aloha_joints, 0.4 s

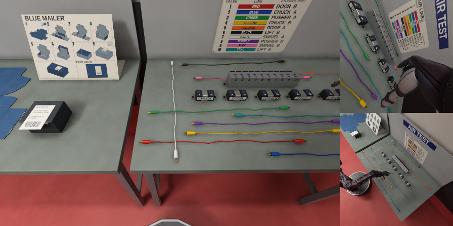R joints 106 86 -107 83 71 -43 -9, 499 -564 177, 14 -44 -89, 99 13 9, 61, tips 13 -11 103, 13 89 104, 5 36 63, -9 34 56, -18 33 50. Torso joints 678. Base. Head 0 50. Camera 126 -2 535, 64 0 -77, 0 -100 0
[1.849, 1.496, -1.864, 1.452, 1.233, -0.756, -0.161, 0.75, 0.013, -0.011, 0.103, 0.013, 0.089, 0.104, 0.005, 0.036, 0.063, -0.009, 0.034, 0.056, -0.018, 0.033, 0.050, 0.678, 0.000, 0.000, 0.000, 0.000, 0.872]

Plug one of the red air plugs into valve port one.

[1.849, 1.495, -1.864, 1.453, 1.232, -0.757, -0.160, 0.75, 0.013, -0.010, 0.103, 0.013, 0.089, 0.104, 0.005, 0.036, 0.063, -0.009, 0.033, 0.056, -0.018, 0.033, 0.050, 0.678, -0.003, 0.008, 0.002, 0.002, 0.873]
